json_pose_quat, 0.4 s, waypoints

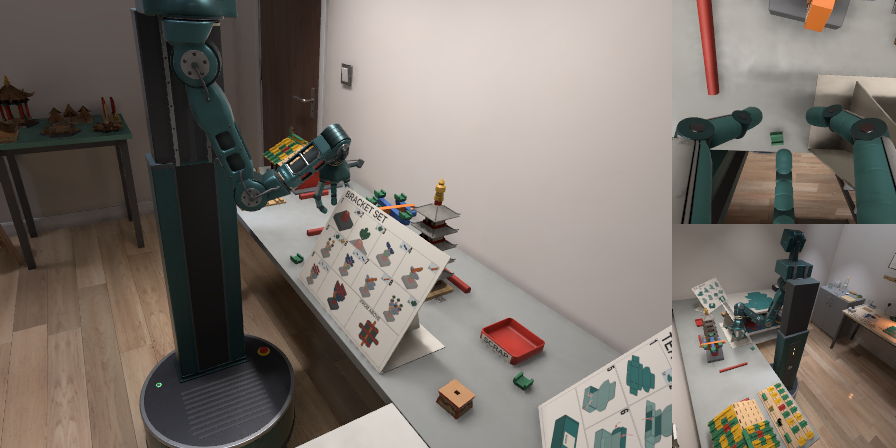R 113 364 175, -1 6 -100, 90 -44 -3, 51, tips 0 -34 153, 29 17 153, -29 17 152. Base. Camera 1165 -235 729, -77 45 -45, 48 88 5
{"arm": {"position": [0.113, 0.364, 0.175], "rotation": [0.026, -0.849, -0.528, -0.013], "gripper": 0.051, "thumb": [0.000, -0.034, 0.153], "index": [0.029, 0.017, 0.153], "middle": [-0.029, 0.017, 0.152]}, "base": [0.000, 0.000, 0.000]}

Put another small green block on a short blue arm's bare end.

{"arm": {"position": [0.103, 0.246, 0.060], "rotation": [0.000, -0.824, -0.567, 0.002], "gripper": 0.052, "index": [0.030, 0.017, 0.153]}}
